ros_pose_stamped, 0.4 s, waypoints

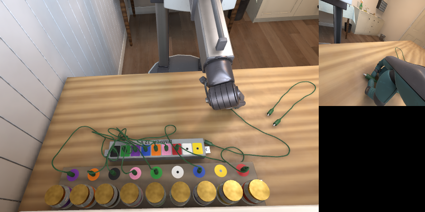R 604 153 -4, -18 -14 -97, -62 79 0, 0, tips 18 36 104, 20 57 103, 7 32 74, -8 28 67, -17 31 58. Base. Camera 1026 -17 582, -55 -11 -83, -12 99 -5
pose: {position: {x: 0.6041, y: 0.1527, z: -0.0041}, orientation: {x: 0.326, y: -0.939, z: 0.038, w: 0.106}}
gripper: {position: 0.0000}
thumb: {thumb_x: 0.0184, thumb_y: 0.0364, thumb_z: 0.1038}
index: {index_x: 0.0195, index_y: 0.0575, index_z: 0.1035}
middle: {middle_x: 0.0069, middle_y: 0.0320, middle_z: 0.0738}
ring: {ring_x: -0.0080, ring_y: 0.0281, ring_z: 0.0671}
little: {little_x: -0.0165, little_y: 0.0305, little_z: 0.0577}
base: {forward: 0.0000, left: 0.0000, turn_left: 0.000}

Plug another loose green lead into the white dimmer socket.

pose: {position: {x: 0.6110, y: 0.1494, z: 0.0066}, orientation: {x: 0.317, y: -0.942, z: 0.040, w: 0.101}}
gripper: {position: 0.0003}
thumb: {thumb_x: 0.0195, thumb_y: 0.0514, thumb_z: 0.0939}
index: {index_x: 0.0225, index_y: 0.0436, index_z: 0.0936}
middle: {middle_x: 0.0069, middle_y: 0.0323, middle_z: 0.0710}
ring: {ring_x: -0.0081, ring_y: 0.0284, ring_z: 0.0642}
little: {little_x: -0.0162, little_y: 0.0306, little_z: 0.0574}
base: {forward: 0.0000, left: -0.0002, turn_left: 0.000}
